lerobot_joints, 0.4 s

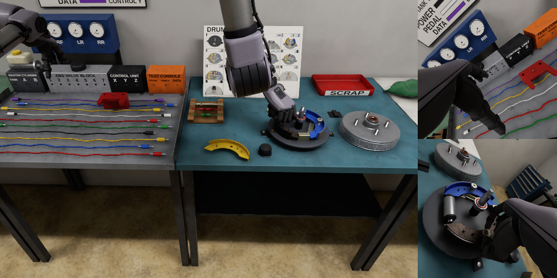R joints -13 14 84 -14 -95 132, 228 -465 59, 0 0 -100, -64 -77 0, 7, tips 16 30 108, 22 61 110, 5 43 74, -11 40 66, -27 38 60. L joints -28 20 129 9 -63 14, 335 328 220, 0 0 -100, -100 0 0, 96, tips 15 12 123, 26 -105 124, 5 -106 125, -16 -106 122, -40 -102 103. Torso joints 706. Base. Camera -588 -223 635, 78 1 -63, 1 -100 -1
{"right_j1.pos": -13.1, "right_j2.pos": 13.7, "right_j3.pos": 83.7, "right_j4.pos": -14.1, "right_j5.pos": -95.0, "right_j6.pos": 132.2, "right_grip.pos": 7, "right_thumb_x.pos": 15.5, "right_thumb_y.pos": 30.3, "right_thumb_z.pos": 107.9, "right_index_x.pos": 22.1, "right_index_y.pos": 60.6, "right_index_z.pos": 109.5, "right_middle_x.pos": 5.0, "right_middle_y.pos": 43.4, "right_middle_z.pos": 74.0, "right_ring_x.pos": -11.3, "right_ring_y.pos": 40.1, "right_ring_z.pos": 66.0, "right_little_x.pos": -27.1, "right_little_y.pos": 37.7, "right_little_z.pos": 59.8, "left_j1.pos": -28.1, "left_j2.pos": 19.8, "left_j3.pos": 128.7, "left_j4.pos": 9.2, "left_j5.pos": -62.5, "left_j6.pos": 13.8, "left_grip.pos": 100, "left_thumb_x.pos": 15.0, "left_thumb_y.pos": 12.0, "left_thumb_z.pos": 123.1, "left_index_x.pos": 25.9, "left_index_y.pos": -105.4, "left_index_z.pos": 124.4, "left_middle_x.pos": 5.0, "left_middle_y.pos": -106.2, "left_middle_z.pos": 125.3, "left_ring_x.pos": -16.1, "left_ring_y.pos": -106.3, "left_ring_z.pos": 121.7, "left_little_x.pos": -39.7, "left_little_y.pos": -102.0, "left_little_z.pos": 103.2, "t1.pos": 705.8, "forward.pos": 0.0, "left.pos": 0.0, "turn_left.pos": 0.0}

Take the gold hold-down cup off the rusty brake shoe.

{"right_j1.pos": -13.1, "right_j2.pos": 13.6, "right_j3.pos": 83.6, "right_j4.pos": -14.2, "right_j5.pos": -95.0, "right_j6.pos": 132.2, "right_grip.pos": 0, "right_thumb_x.pos": 16.5, "right_thumb_y.pos": 35.2, "right_thumb_z.pos": 105.8, "right_index_x.pos": 21.9, "right_index_y.pos": 53.6, "right_index_z.pos": 106.0, "right_middle_x.pos": 5.0, "right_middle_y.pos": 43.4, "right_middle_z.pos": 71.0, "right_ring_x.pos": -11.3, "right_ring_y.pos": 40.1, "right_ring_z.pos": 63.0, "right_little_x.pos": -27.1, "right_little_y.pos": 37.7, "right_little_z.pos": 56.8, "left_j1.pos": -28.1, "left_j2.pos": 19.9, "left_j3.pos": 128.7, "left_j4.pos": 9.3, "left_j5.pos": -62.5, "left_j6.pos": 13.9, "left_grip.pos": 100, "left_thumb_x.pos": 15.0, "left_thumb_y.pos": 11.9, "left_thumb_z.pos": 123.1, "left_index_x.pos": 25.9, "left_index_y.pos": -105.4, "left_index_z.pos": 124.4, "left_middle_x.pos": 5.0, "left_middle_y.pos": -106.2, "left_middle_z.pos": 125.3, "left_ring_x.pos": -16.1, "left_ring_y.pos": -106.3, "left_ring_z.pos": 121.7, "left_little_x.pos": -39.7, "left_little_y.pos": -102.0, "left_little_z.pos": 103.2, "t1.pos": 705.7, "forward.pos": 0.1, "left.pos": 0.0, "turn_left.pos": 0.0}
